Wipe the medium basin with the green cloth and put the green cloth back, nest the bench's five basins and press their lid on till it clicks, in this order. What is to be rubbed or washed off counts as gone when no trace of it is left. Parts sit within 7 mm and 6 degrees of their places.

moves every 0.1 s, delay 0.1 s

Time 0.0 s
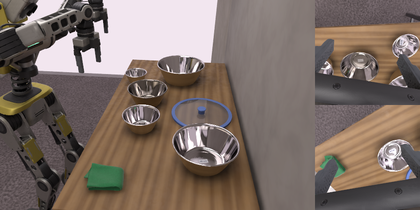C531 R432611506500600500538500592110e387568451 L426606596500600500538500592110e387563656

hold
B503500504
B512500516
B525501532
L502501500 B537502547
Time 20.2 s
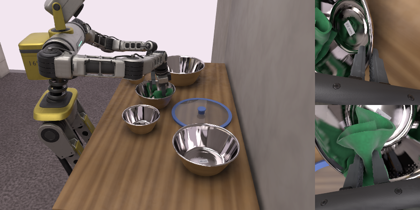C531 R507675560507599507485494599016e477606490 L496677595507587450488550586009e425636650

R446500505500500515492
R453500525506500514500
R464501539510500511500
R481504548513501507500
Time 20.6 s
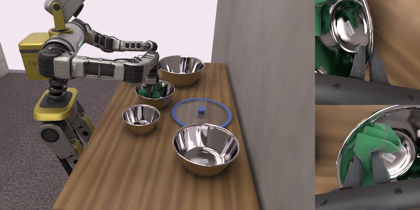C531 R485675562485599508486490599016e476610490 L495677595507587450488550586009e425636650

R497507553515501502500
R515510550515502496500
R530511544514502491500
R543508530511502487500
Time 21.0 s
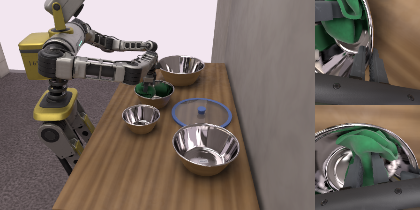C531 R486678583485595526488472595016e473615501 L495677596506587451489549586009e425636650

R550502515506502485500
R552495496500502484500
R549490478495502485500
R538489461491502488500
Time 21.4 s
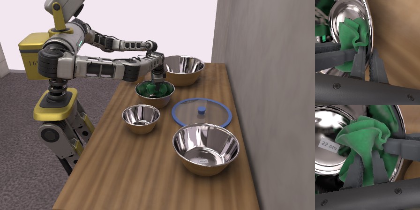C531 R505678586505595530485471595016e473612504 L496677596508587451488550586009e425636650

R525491451487502492500
R508495445484501498500
R491498445484501503500
R472500452486500508500
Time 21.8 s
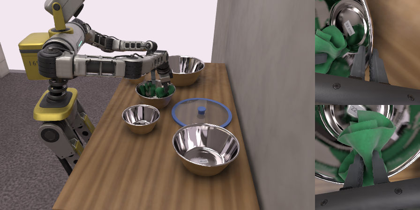C531 R512675567512598513485489598016e476607493 L496677595508587451487550586009e425636650

R462500463489500511500
R473501478493500509500
R490500491
hold
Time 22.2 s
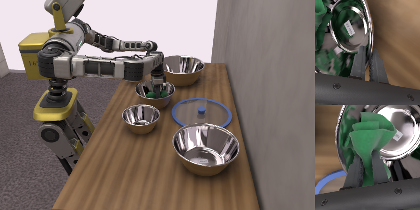C531 R500675555500600502485498599016e477606487 L495677595507587450488550586009e425636650

hold
R521502509502500494500
R540504523505500488500
R538504537509501488500
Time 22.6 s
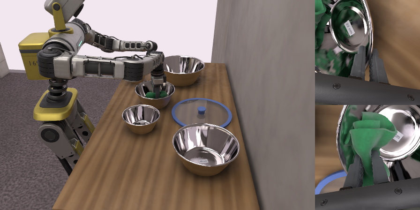C531 R505675558504600504485496599016e477606491 L495677595507587450488550586009e425636650

R525504546513500491500
R508505550515500496500
R492506549516499502500
R475507543514498507500
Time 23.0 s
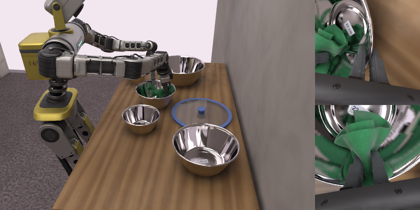C531 R512677575513597519485483597016e474610500 L495677595507587451487550586009e425636650

R462506534511498511500
R453504517506498514500
R448501500501497515500
R454501479495497514500
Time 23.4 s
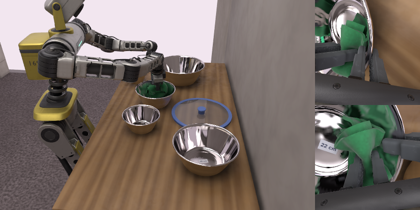C531 R495679588496594533487467594015e472616503 L495677596507587451487550586009e425636650

R465500464491497512500
R481501454487498508500
R495503451484499504500
R511504454484499498500
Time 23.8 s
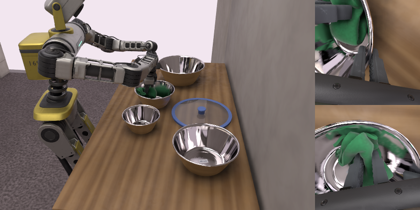C531 R484680573483597519487479597015e475614493 L495677595506587450489550586009e425636650

R523504460486499493500
R535504471490500488500
R542505484494501486500
R544505501499501485500
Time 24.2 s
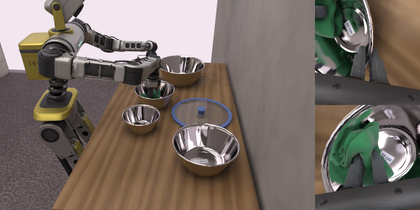C531 R495681559494600503486496599015e476610491 L495677595506587450489550586009e425636650

R541504517504500485500
R531503530509500487500
R519504538513500491500
R505504541515499497500
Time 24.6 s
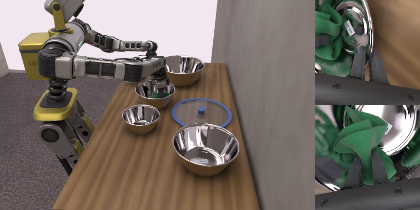C531 R508683565510599510485492599015e475611496 L495677595507587451488550586009e425636650

R494503540515499502500
R481504536513499507500
R470504529511498511500
R461504515506497514500
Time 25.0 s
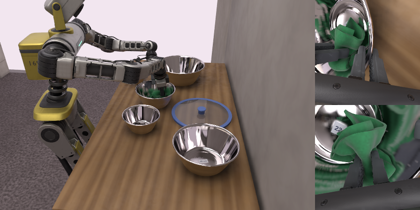C531 R504684583506595530486472595015e472617502 L495677596507587451487550586009e425636650

R457504500501497516500
R462504483496497515500
R472504470491498512500
R485505463487498508500
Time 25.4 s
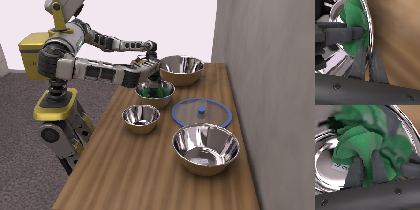C531 R490685582488595530488469594015e472619499 L495677595507587451488550586009e425636650

R496505462485498504500
R508505463484499498500
R517506467485500493500
R526507475488500488500
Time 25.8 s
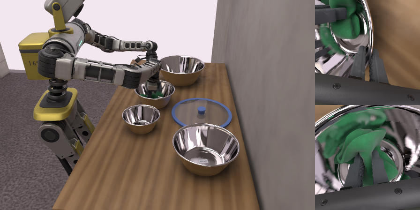C531 R489686566485598509487488598015e474616495 L495677595506587450488550586009e425636650

R533507484493500485500
R535506498498500485500
R533505510504501486500
R525505521509501488500
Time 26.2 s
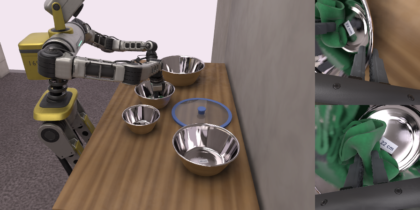C531 R501687563502600504486497599015e475613496 L495677595506587451488550586009e425636650

R516505527512500491500
R506505532514499497500
R496505534515499502500
R485505531514498508500
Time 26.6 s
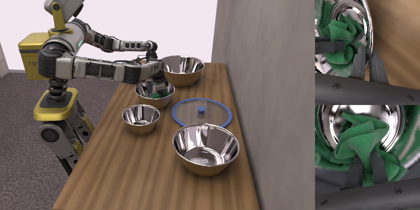C531 R507687574513597519485483597015e473615499 L495677595507587451488550586009e425636650

R474505526511498512500
R465505515506497515500
R461505502500497516500
R465506485495497515500
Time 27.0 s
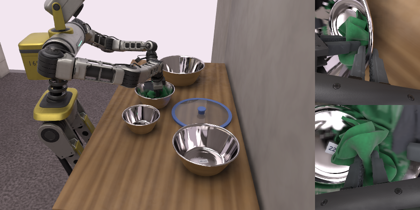C531 R496687584496594533487467593015e472620500 L495677595507587451488550586009e425636650

R472505473490497512500
R484505466486498508500
R495505463484499504500
R506505464484499498500
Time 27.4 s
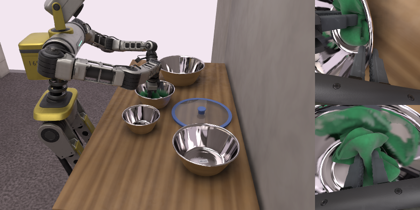C531 R488687573483597519488478597015e473618496 L495677595507587451488550586009e425636650

R515505466485499493500
R524505474488500489500
R532504483493500486500
R535502496498501485500
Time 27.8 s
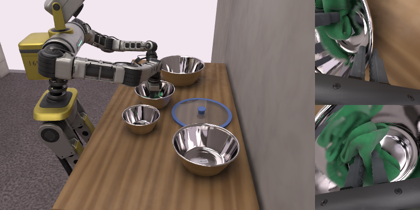C531 R495687563494600504486496599015e475614495 L495677595507587451488550586009e425636650

R534499508503501485500
R527497521509500488500
R520495530513500491500
R509494535515499497500
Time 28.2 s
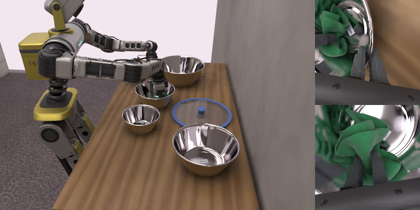C531 R506686567510599510485492599015e474613497 L495677595507587451488550586009e425636650

R498494538515499502500
R484494538513498508500
R471493533510498511500
R459493520506498514500
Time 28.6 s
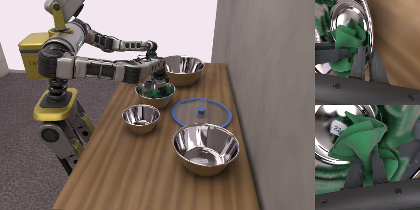C531 R504683583505595530485471595015e472616503 L495677596507587451487550586009e425636650

R453493504501497515500
R456493484496497514500
R462493468491497512500
R476493456487498508500
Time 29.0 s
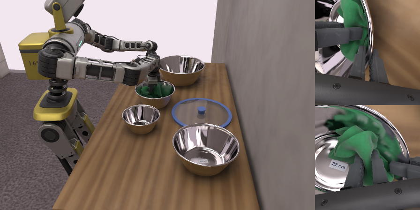C531 R489680584489595530487469594015e473616500 L495677595507587451488550586009e425636650

R491493451484499504500
R508494450484499498500
R522494454486499493500
R537494464490500489500
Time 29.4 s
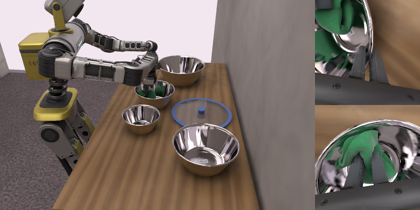C531 R486677563486599509486489598014e476610488 L495677595506587450489550586009e425636650

R545494475493500487500
R532497486495500491500
R513499494
hold
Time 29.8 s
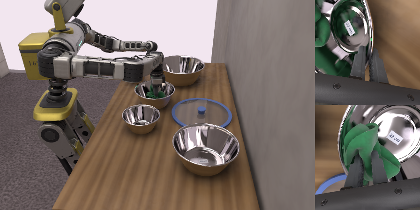C531 R499675555499600502486498599014e477606486 L495677595507586450488550586009e425636649

R502501498
hold
R501499500499500499500
R500488507502500499500
R498475515505500500500
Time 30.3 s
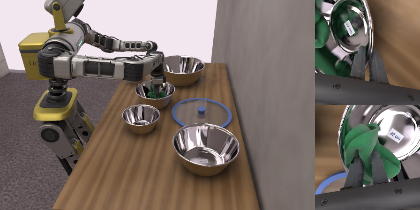C531 R500674555500600502486498599014e477605487 L495677595507586450488550586009e425636650

R496462522508500501500
R493456521510500502500
R488463498508501501500
R483476472505502501500 L500501500500500500527
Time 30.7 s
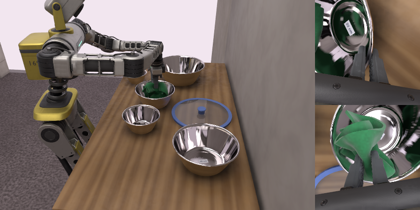C531 R497658562498599513486487598014e478599484 L495677595507587450488550586009e425636650

R481488455e497490450
R481496449499501501500e493492449
R482500447498501501500
R482501447498502501500 L499498501
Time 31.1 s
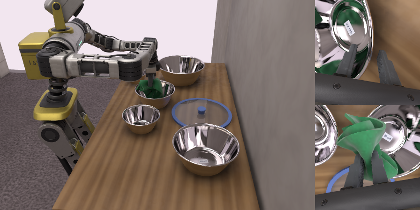C531 R490653543499599514488485598014e475596462 L495677595507587450488550586036e425636650

R482500447498502500500 L499487507
R481500446498501500500 L498475514
R481501446498501501500 L498465517
R482501446498502501500 L498462516
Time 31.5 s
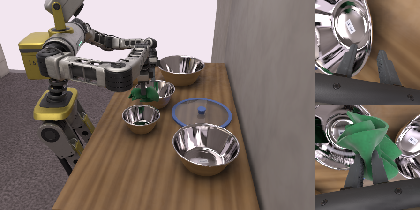C531 R482653521499599512489488599014e466596441 L495670599507587450488550586036e424631653

R482501446498502500500 L499466512
R482500447498502500500 L499474508
R482500447497502501500 L499486504
R482500447 L500496501
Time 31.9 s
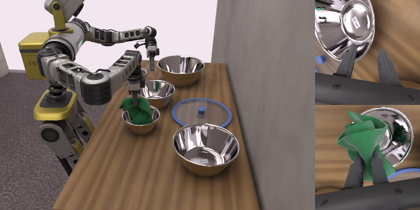C531 R476653501500599510491490599014e453596427 L494658604507587450488550586036e424627655

R482500447498502500500
R482500446498502500500
R482500446497502500500
R482500447497502500500 L500500500
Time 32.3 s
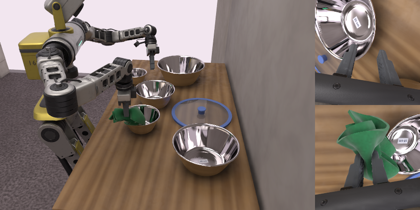C531 R468653478500600508493492599014e430596412 L494656604507587450488550586036e424627655

R483500448497502500500
R483499447
R483499447498502500500e447504500 Le500500500
R482501448497502500500
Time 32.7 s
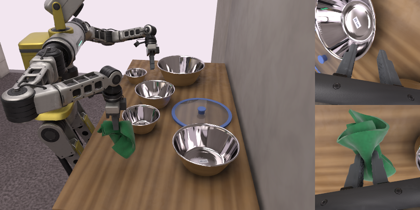C531 R461653455500600505495495600014e405596407 L494656604507587450488550586036e424627655

R484506452497502500500
R485513457
R489524467498501500500
R493534477498501500500e490500503 Le500500500
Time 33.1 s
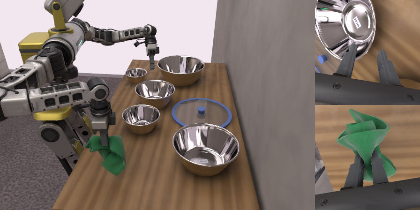C531 R453657433500600502497498600014e384597410 L494656604507587450488550586036e424627655

R497541488e501501501
R499543495e508499499
R499544499e514498495
R500542500e517501496 Le500500500
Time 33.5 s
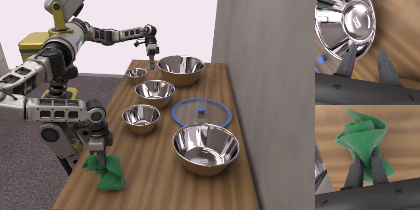C531 R452674428500600501497499600014e387597409 L494656604507587450488550586036e424627655

R500535501
R500525500499501500540
R499514500499501500540
R500505500499501500540
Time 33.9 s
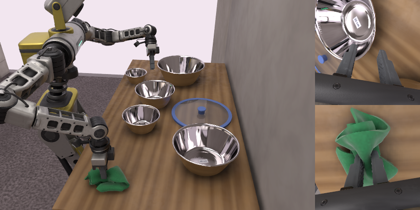C531 R452687428500600500497500600014e392597408 L494656604507587450488550586036e424627655

R500500500500500500519
R500500500500500500500
hold
R500500500
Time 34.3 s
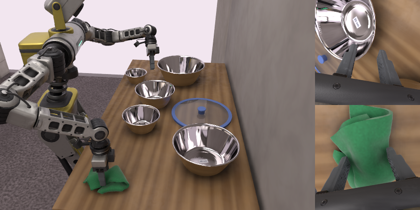C531 R452688428500600500498500600064e393597408 L494656604507587450488550586036e424627655

R500498500
R500494500
R500482500
R501470500
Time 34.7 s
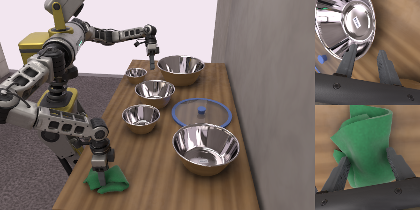C531 R452686428500600500498500600064e391597408 L494656604507587450488550586036e424627655

R500462500
R500460500e483502504
R500462500e487504503
R500464500e490502502
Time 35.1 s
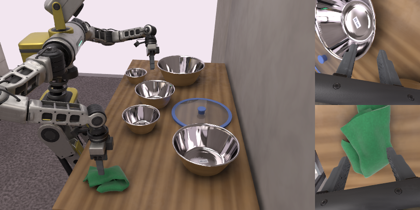C531 R452672428500600500498500600064e385597409 L494656604507587450488550586036e424627655

R500468500e494501501
R500474500e496502501
R500486500
R500495500
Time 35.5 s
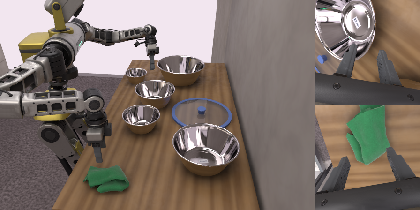C531 R452658428500600500498500600064e382598410 L494656604507587450488550586036e424627655

hold
hold
B500500499
B500500491
B500500476
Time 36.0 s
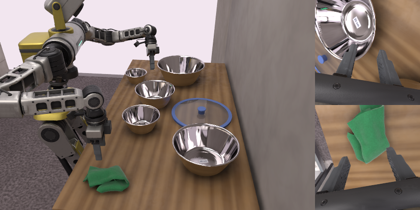C531 R452657428500600500498500600064e382598410 L494656604507587450488550586036e425627655

L500500499 B500500458
B500500444
R499500499 L500500499 B500500436
L501500499 B500500433
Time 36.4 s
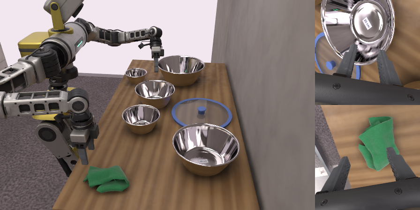C531 R437657420500600500512500599064e362598413 L502656589500587450500550587036e443627647

R499500500 B500500435
L500500500 B500500443
B500500455
R501500501 B500500470
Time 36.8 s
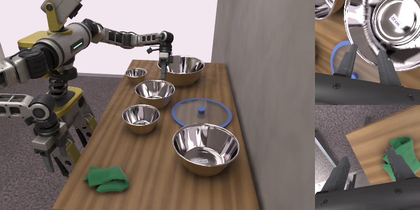C531 R416657414500600500528500596064e345598418 L509656569492587451514550585036e458627638

L500500501
R502500500 L500500502
R501500500
hold
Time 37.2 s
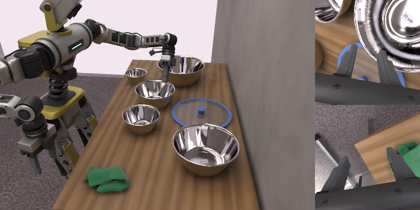C531 R410657413500600500533500594064e339598420 L511656563489587451519550585036e463627635

hold
L503501485501496500500
L506503469501491500500
L509504455502486500500
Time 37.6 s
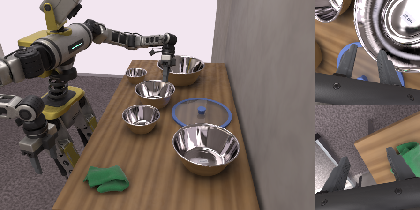C531 R410657413500600500533500594064e339598420 L511657559491587451515549586036e466629631

L510504449502484500500
L511503445502483500500
L511504444502482500500
L511504444502482500500
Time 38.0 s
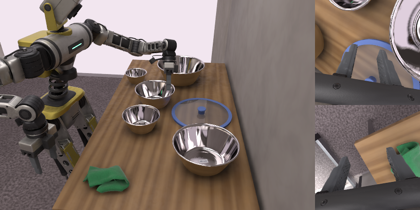C531 R410657413500600500533500594064e339598420 L516658537502588453494547588036e474633615

L511504444502483500500
L511504445502483500500e512503448
L511504445502483500500e508501446
L510504445501482500500
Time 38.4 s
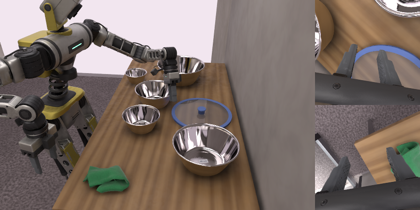C531 R410657413500600500533500594064e339598420 L520660516511590457474544586036e479634599

L510504445502483500500
L510504448502484500500
L510504452502485499500
L507503464501488499500
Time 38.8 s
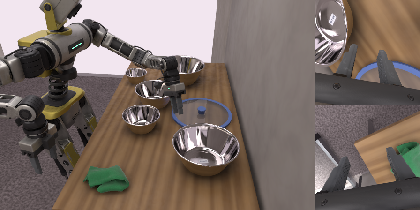C531 R410658413500600500533500594064e339597420 L525662490521591465451541577036e481628569

L505502476500492500500
L503501490500496500500
L501501497
hold
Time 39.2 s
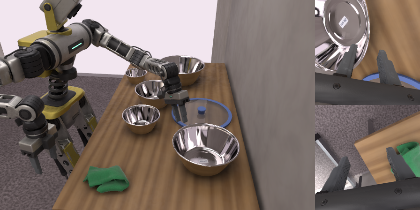C531 R410658413500600500533500594064e339597420 L527663482525591468444540572036e480626562

hold
L504513496
L507525492
L507528490
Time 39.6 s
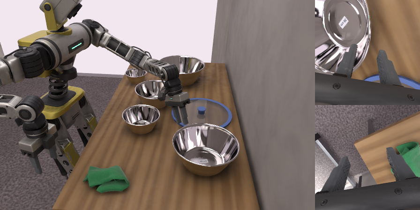C531 R410657413500600500533500594064e339597420 L528666480525591468444541572036e479626561

L506523491
L504513496
L501505499
L500500500
